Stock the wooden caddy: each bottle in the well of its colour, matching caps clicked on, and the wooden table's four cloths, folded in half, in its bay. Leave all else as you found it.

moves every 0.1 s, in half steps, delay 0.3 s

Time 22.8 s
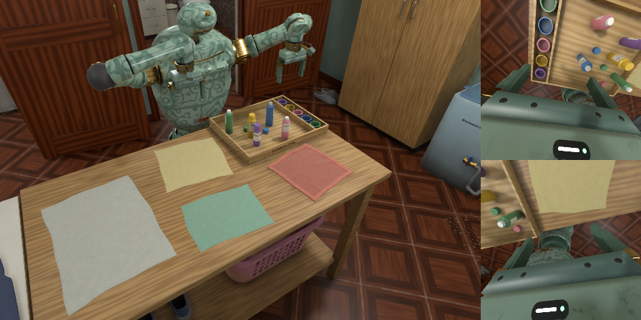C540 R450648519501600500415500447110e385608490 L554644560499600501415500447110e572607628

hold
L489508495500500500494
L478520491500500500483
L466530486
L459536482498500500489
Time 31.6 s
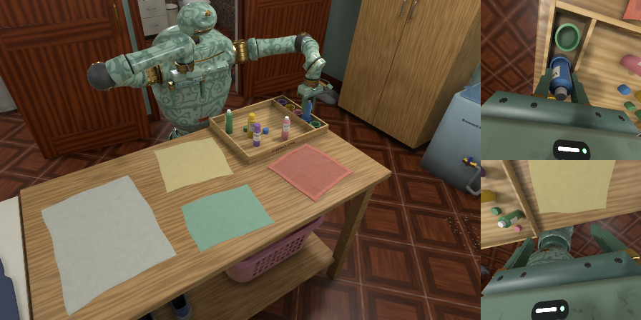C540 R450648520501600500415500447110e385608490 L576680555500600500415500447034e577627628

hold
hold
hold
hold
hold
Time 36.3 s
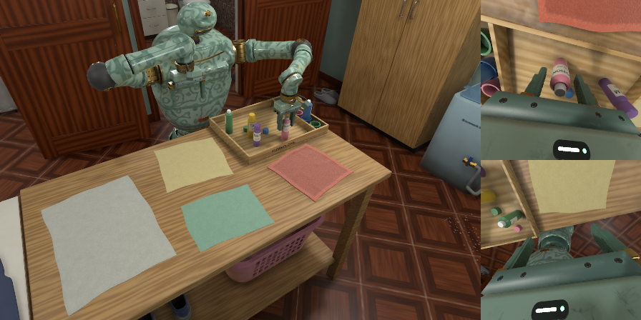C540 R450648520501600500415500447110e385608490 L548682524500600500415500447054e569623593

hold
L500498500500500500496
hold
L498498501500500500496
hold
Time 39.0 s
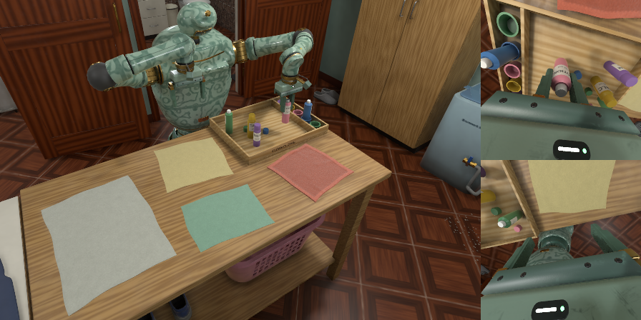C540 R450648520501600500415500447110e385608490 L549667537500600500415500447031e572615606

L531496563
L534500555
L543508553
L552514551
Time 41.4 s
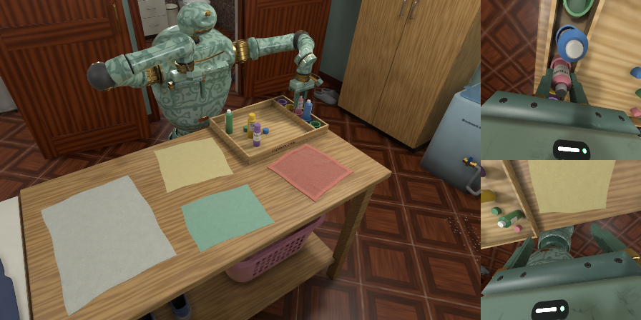C540 R450648520501600500415500447110e385608490 L569680567500600500415500447031e577628639

hold
L500498500500500500525
hold
hold
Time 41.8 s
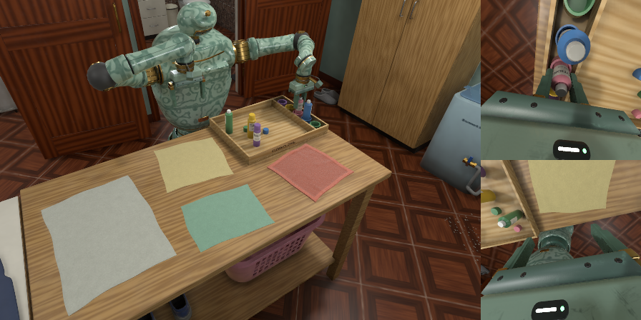C540 R450648520501600500415500447110e385608490 L569682567500600500415500447031e577629639

L498500501
hold
hold
hold
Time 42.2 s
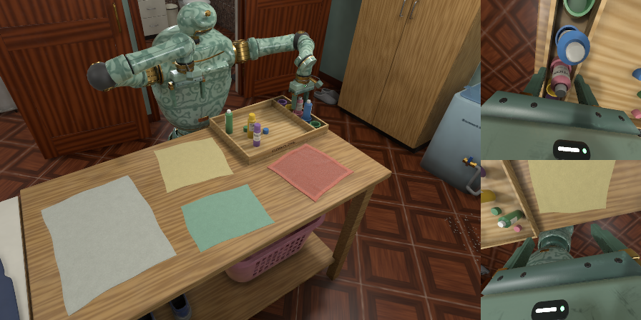C540 R450648520501600500415500447110e385608490 L569682567500600500415500447056e577629639

hold
L500478502
L500454502
L498438500
L498432500
L498438500
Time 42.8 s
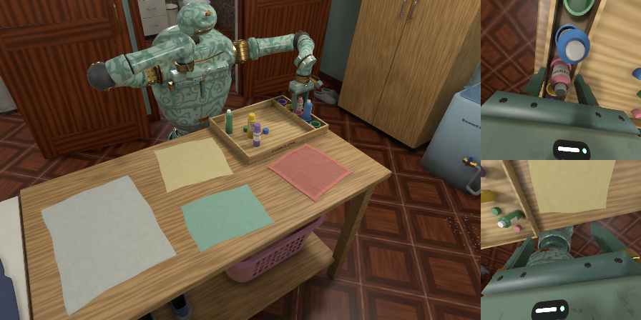C540 R451648520500600500415500447110e385608490 L569680567499600500415500447056e576628639

L496450499
L491468496
L484484490
L471492483
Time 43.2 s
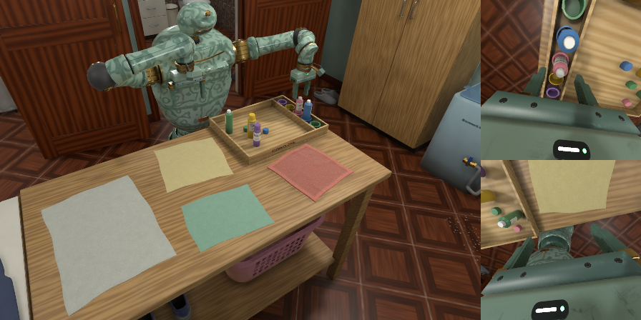C540 R450648520501600500415500447110e385608490 L569667567500600500415500447056e576623638

L461492474
L448492467498500500500
L439494461
L434494458
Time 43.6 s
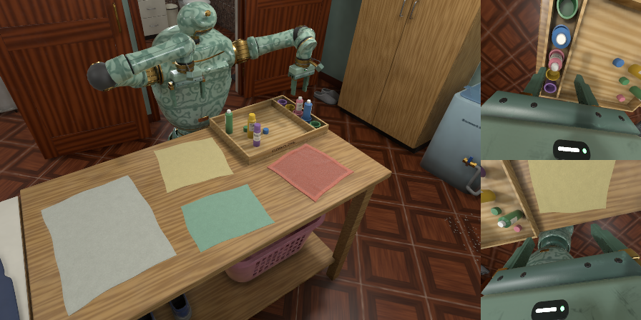C540 R451648520500600500415500447110e385608490 L565662565500600501415500447056e576620635

L430494455
L427494452
L425496452
L425496452
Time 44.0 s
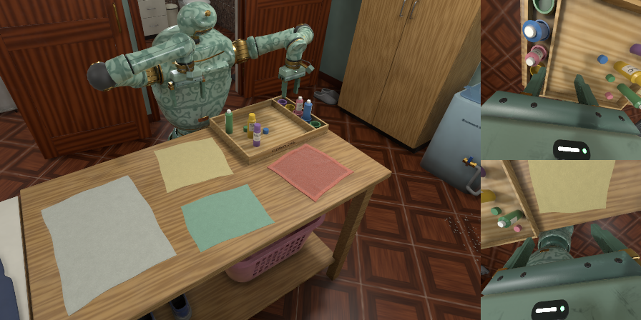C540 R450648520500600500415500447110e385608490 L553661557500600500415500447056e575615625

L429496453
L434498456
L440500459
L445502462
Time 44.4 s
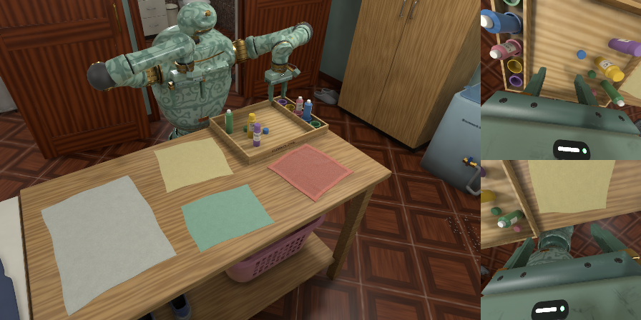C540 R450648520500600500415500447110e385608490 L538660546500600500415500447056e571610610

L447504463
L449510463
L453514464
L460512468
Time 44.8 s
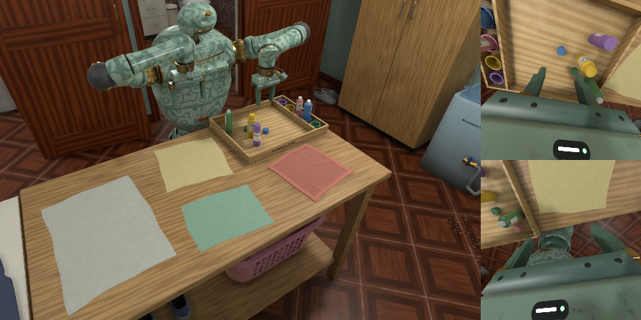C540 R450648520500600500415500447110e385608490 L525661537500600500415501447056e565606597

L471508477
L482504490
hold
hold
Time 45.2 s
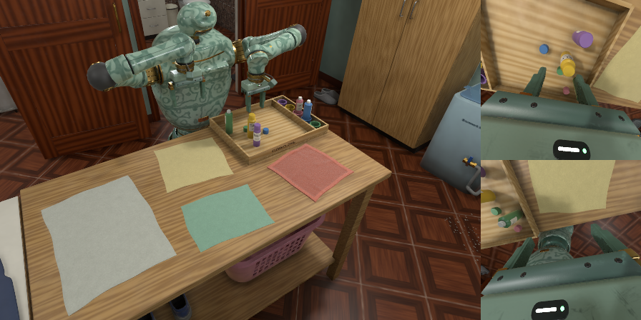C540 R450648520500600500415500447110e385608490 L515663529500600500415501447056e559606586

hold
hold
L500514500
L500528500
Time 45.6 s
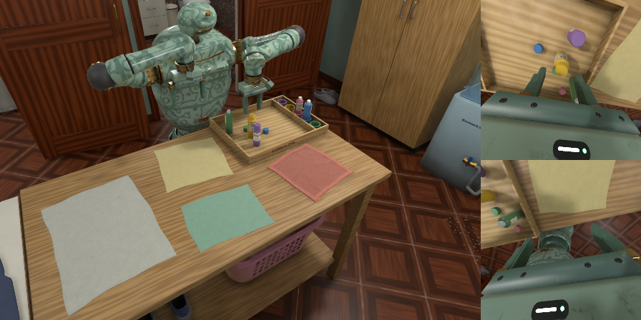C540 R450648520501600500415500447110e385608490 L513664528500600500415500447056e558606584

L500542500
L498550500
L498554500
L498552500
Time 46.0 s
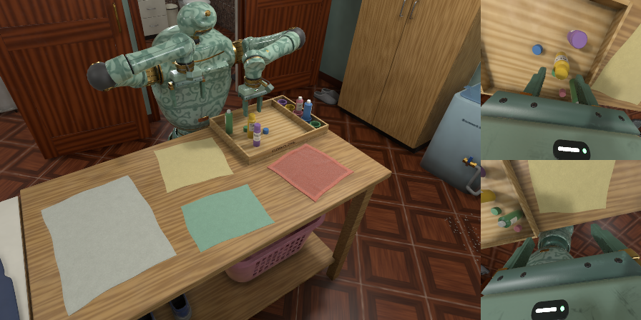C540 R450648520501600500415500447110e385608490 L513668528500600500415500447056e558608584

L500544502
L500532502
L500516500
L500504500
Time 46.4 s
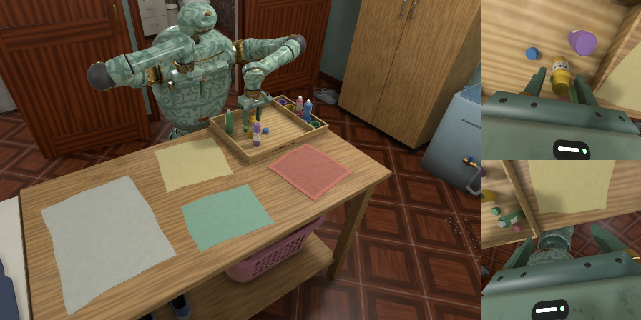C540 R450648520501600500415500447110e385608490 L512680528500600500415500447056e560614582

hold
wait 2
L500498502500500500496
hold
L498500501500500500496
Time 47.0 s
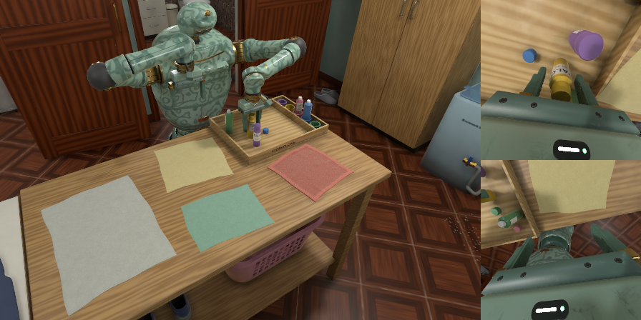C540 R450648520501600500415500447110e385608490 L512683528500600500415500447056e560617581

L498500500
L500500500500500500496
hold
L500498502500500500496
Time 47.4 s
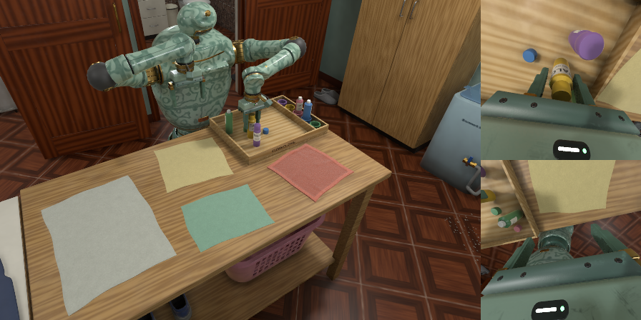C540 R450648520501600500415500447110e385608490 L512683528500600500415500447048e560617581

hold
L500498502500500500496
hold
L500498500500500500496
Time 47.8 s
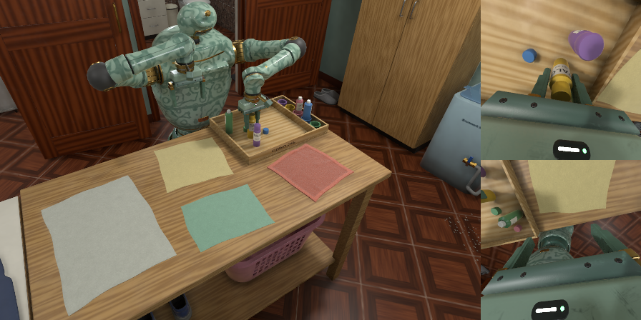C540 R450648520501600500415500447110e385608490 L512683528500600500415500447040e560617581

hold
L500500500500500500496
L500500502
hold
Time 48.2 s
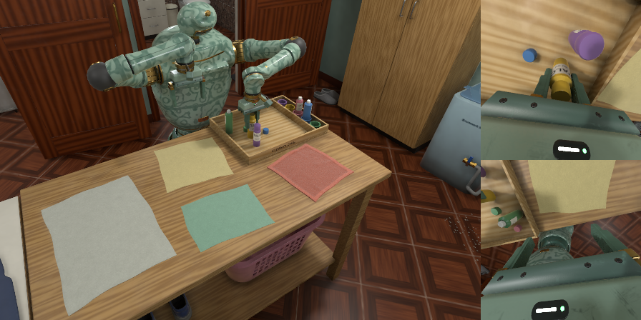C540 R450648520501600500415500447110e385608490 L512683528500600500415500447035e560617581

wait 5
L500500502
hold
hold
L502474509
L504446517
L504434526
L508440529
L513460532
